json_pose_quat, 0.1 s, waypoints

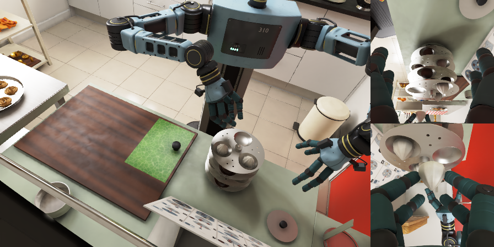R 470 -55 241, 39 59 -71, -83 56 0, 30, tips 19 -23 131, 19 23 131, -19 19 130, -19 -19 130. L 566 171 190, -10 -37 -92, 97 -26 0, 112, tips 19 66 131, 19 -66 131, -19 -66 131, -19 66 131. Base. Camera 973 -187 776, -65 -1 -76, -12 99 9
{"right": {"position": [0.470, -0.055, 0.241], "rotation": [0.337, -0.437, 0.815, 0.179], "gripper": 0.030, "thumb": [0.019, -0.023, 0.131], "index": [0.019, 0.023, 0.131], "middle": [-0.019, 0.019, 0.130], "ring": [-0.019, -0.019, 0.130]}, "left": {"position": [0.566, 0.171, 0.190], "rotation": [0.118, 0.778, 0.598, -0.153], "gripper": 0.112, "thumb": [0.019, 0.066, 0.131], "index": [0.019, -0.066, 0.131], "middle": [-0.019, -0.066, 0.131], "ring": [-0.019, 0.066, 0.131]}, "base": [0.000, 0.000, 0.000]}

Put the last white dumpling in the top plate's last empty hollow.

{"right": {"position": [0.463, 0.007, 0.253], "rotation": [0.334, -0.448, 0.808, 0.185], "gripper": 0.015, "thumb": [0.019, -0.021, 0.131], "index": [0.019, 0.019, 0.130]}, "left": {"rotation": [0.119, 0.778, 0.598, -0.153]}}
